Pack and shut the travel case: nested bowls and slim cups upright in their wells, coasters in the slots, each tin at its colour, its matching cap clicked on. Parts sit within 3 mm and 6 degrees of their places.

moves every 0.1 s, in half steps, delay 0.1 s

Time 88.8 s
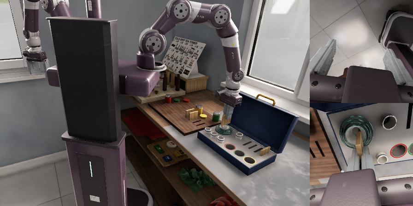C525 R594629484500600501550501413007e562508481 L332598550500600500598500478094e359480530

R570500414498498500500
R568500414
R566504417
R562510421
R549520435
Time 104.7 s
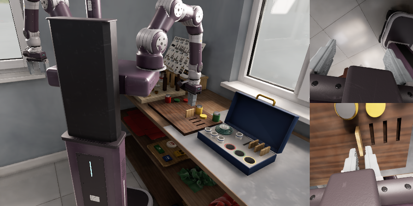C525 R555636536500600500549500413017e541510522 L332598550500600500598500478094e359480530

hold
hold
hold
hold
hold
hold
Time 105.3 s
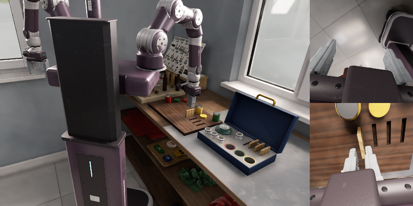C525 R554639537500600500549500413017e541513523 L332598550500600500598500478094e359480530

hold
R502520498
R504542498500502500500
R502550498
R500542498
R500524498
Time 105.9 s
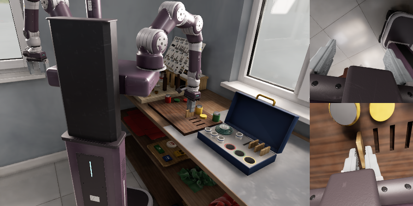C525 R555647537500600500548500412017e543520524 L332598550500600500598500478094e359480530

hold
R500500498
hold
R500498498500500500483
hold
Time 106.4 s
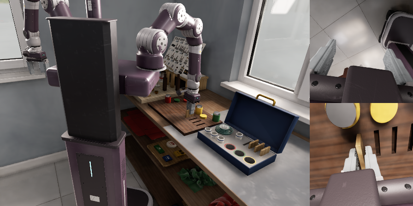C525 R555649537500600500548500412017e543524525 L332598550500600500598500478094e359480530

hold
hold
R500494498
R500472498
R502448494
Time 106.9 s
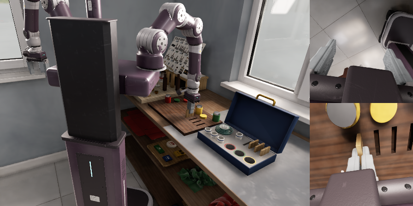C525 R555648537500600500548500412007e543523525 L332598550500600500598500478094e359480530

R512426480
R527418463
R545434441
R560458423
R568478416498498500500
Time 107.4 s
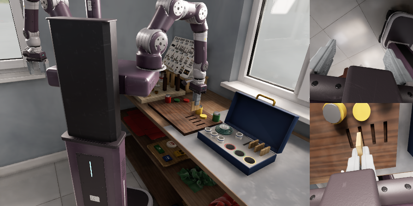C525 R562630528500600501548501413007e545507516 L331598550500600500598500478094e359480530

R570490412
R570496412
R570498410
R570500410
R570500410
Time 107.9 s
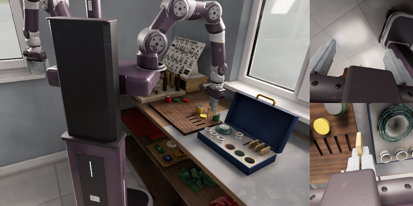C525 R580628505500600501549501413007e555505498 L332598550500600500598500478094e359480530

R570500412498498498500
R570498412
R570498410
R570500410
R568504414
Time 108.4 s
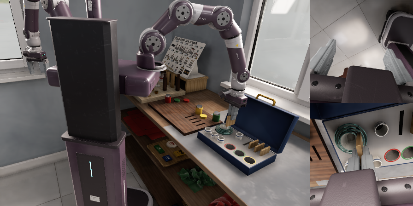C525 R599629481500600501550501414007e563510481 L332598550500600500598500478094e359480530

R564510419498498500500
R552520433
R539530447
R525538467
R512542484
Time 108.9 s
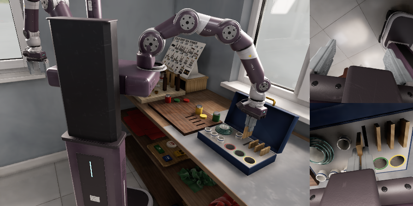C525 R613634464500600501551501414007e569521469 L332598550500600500598500478094e359480530

R506528494
hold
hold
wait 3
R498500502
hold
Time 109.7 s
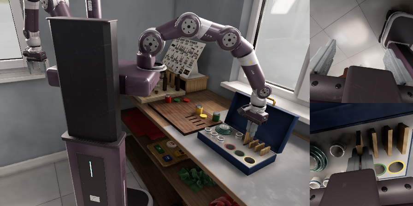C525 R614639463500600500551500414007e570527467 L332598550500600500598500478094e359480530

hold
hold
R498502500
R498508500
R500510500
R500510500
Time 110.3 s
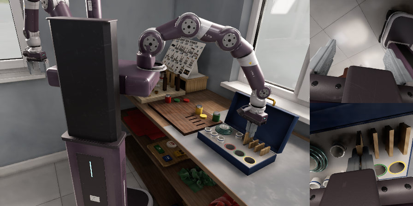C525 R614640463500600500551500414007e570528467 L332598550500600500598500478094e359480530

R500510500
R498508500
R498504500
hold
hold
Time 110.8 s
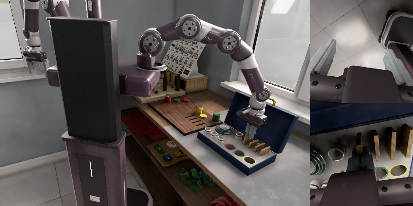C525 R614643463500600500551500414007e570530467 L332598550500600500598500478094e359480530

hold
R500510500
R500522500
R500526500
R500522500
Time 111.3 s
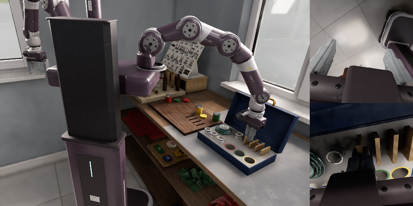C525 R614646463500600500551500414007e570533467 L332598550500600500598500478094e359480530

R500514500
R498504500500502498510
hold
R498498500500500500500
hold
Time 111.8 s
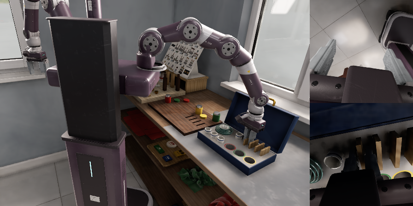C525 R614648463501600500550500414017e571536467 L332598550500600500598500478094e359480530

R500494500
R500476500
R498450502
R494426508
R486414520500502500505
R469428541500512502500
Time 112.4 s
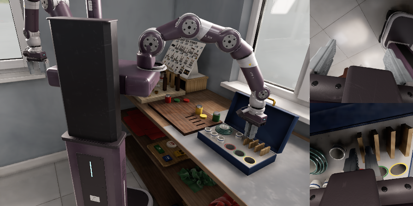C525 R614639463501600500551500414017e570526468 L332598550500600500598500478094e359480530

R457450563500526502508
R452476575500532502500
R450492581500534502505
R448498583502534502500e477484553 Le498500500
R446500585502534500506
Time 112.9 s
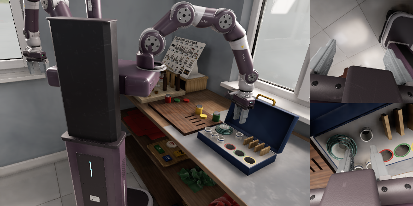C525 R603628480501600500530499405034e565511478 L332598550500600500598500478094e359480530

R450500585502536500500
R454500587502536502506
R458500589502534502500
R468500591502534500506
R486500594502534500500
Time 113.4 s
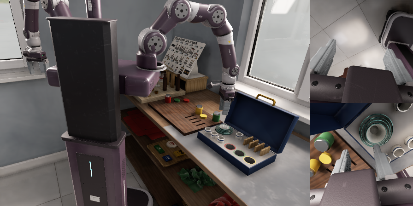C525 R590628503500600500498500400046e559508494 L332598550500600500598500478094e359480530

R504502592502534500500
R516516576502528500500
R521530556502520500500
R515540534
R508542516502502500503
